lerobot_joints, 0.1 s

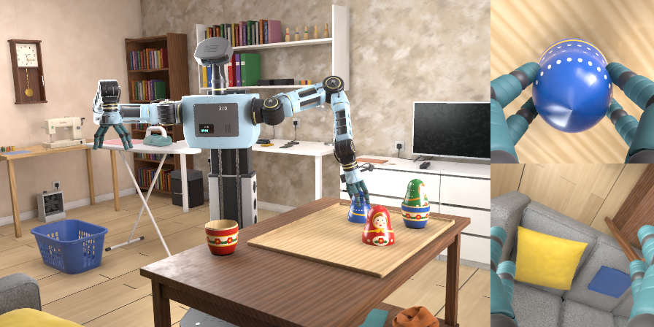R joints 87 78 -65 116 -80 110 130, 391 -337 1105, 0 0 -100, 0 100 0, 112, tips 19 -66 131, 19 66 131, -19 66 131, -19 -66 131. L joints 50 123 -98 117 -110 48 26, 153 598 852, -9 27 -96, 95 32 0, 55, tips 19 36 131, 19 -35 131, -19 -37 131, -19 36 131. Torso joints 719. Base. Camera 2094 619 1339, -96 -24 -17, -24 97 -3
{"right_j1.pos": 87.0, "right_j2.pos": 77.5, "right_j3.pos": -64.6, "right_j4.pos": 115.8, "right_j5.pos": -80.4, "right_j6.pos": 110.5, "right_j7.pos": 129.8, "right_grip.pos": 100, "right_thumb_x.pos": 18.6, "right_thumb_y.pos": -65.9, "right_thumb_z.pos": 131.2, "right_index_x.pos": 18.6, "right_index_y.pos": 65.7, "right_index_z.pos": 131.2, "right_middle_x.pos": -18.6, "right_middle_y.pos": 65.7, "right_middle_z.pos": 131.2, "right_ring_x.pos": -18.6, "right_ring_y.pos": -65.7, "right_ring_z.pos": 131.2, "left_j1.pos": 49.6, "left_j2.pos": 123.5, "left_j3.pos": -97.9, "left_j4.pos": 117.5, "left_j5.pos": -110.1, "left_j6.pos": 47.8, "left_j7.pos": 25.8, "left_grip.pos": 49, "left_thumb_x.pos": 18.9, "left_thumb_y.pos": 35.9, "left_thumb_z.pos": 130.9, "left_index_x.pos": 18.6, "left_index_y.pos": -34.9, "left_index_z.pos": 130.8, "left_middle_x.pos": -18.6, "left_middle_y.pos": -36.7, "left_middle_z.pos": 130.9, "left_ring_x.pos": -18.6, "left_ring_y.pos": 36.4, "left_ring_z.pos": 131.1, "t1.pos": 719.0, "forward.pos": 0.0, "left.pos": 0.0, "turn_left.pos": 0.0}

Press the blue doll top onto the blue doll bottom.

{"right_j1.pos": 87.1, "right_j2.pos": 77.5, "right_j3.pos": -64.5, "right_j4.pos": 115.7, "right_j5.pos": -80.3, "right_j6.pos": 110.6, "right_j7.pos": 129.8, "right_grip.pos": 100, "right_thumb_x.pos": 18.6, "right_thumb_y.pos": -65.8, "right_thumb_z.pos": 131.2, "right_index_x.pos": 18.6, "right_index_y.pos": 65.7, "right_index_z.pos": 131.2, "right_middle_x.pos": -18.6, "right_middle_y.pos": 65.7, "right_middle_z.pos": 131.2, "right_ring_x.pos": -18.6, "right_ring_y.pos": -65.7, "right_ring_z.pos": 131.2, "left_j1.pos": 50.5, "left_j2.pos": 129.2, "left_j3.pos": -92.5, "left_j4.pos": 120.0, "left_j5.pos": -104.1, "left_j6.pos": 52.4, "left_j7.pos": 19.0, "left_grip.pos": 35, "left_thumb_x.pos": 18.8, "left_thumb_y.pos": 27.2, "left_thumb_z.pos": 130.2, "left_index_x.pos": 18.6, "left_index_y.pos": -21.9, "left_index_z.pos": 128.9, "left_middle_x.pos": -18.6, "left_middle_y.pos": -22.7, "left_middle_z.pos": 128.9, "left_ring_x.pos": -18.6, "left_ring_y.pos": 23.5, "left_ring_z.pos": 129.3, "t1.pos": 717.8, "forward.pos": 0.1, "left.pos": 0.0, "turn_left.pos": 0.0}
